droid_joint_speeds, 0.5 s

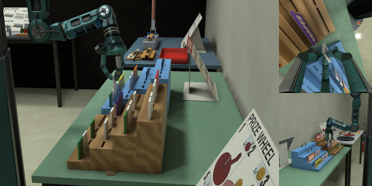R joints 11 -7 116 -37 -91 -119, 344 -120 170, 1 -1 -100, -20 98 -1, 8, tips 0 -12 151, 10 6 151, -11 6 152. Torso joints 844. Base. Camera 143 -1437 519, 21 93 -30, 97 -22 -1

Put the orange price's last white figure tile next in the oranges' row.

[-0.64, 0.34, -0.44, -0.14, -0.33, 0.58, 1.00, 0.000, 0.000, 0.000, 0.000, 0.000, 0.000, 0.000, 0.000, 0.000, 0.000, 0.000, 0.000, 0.000]
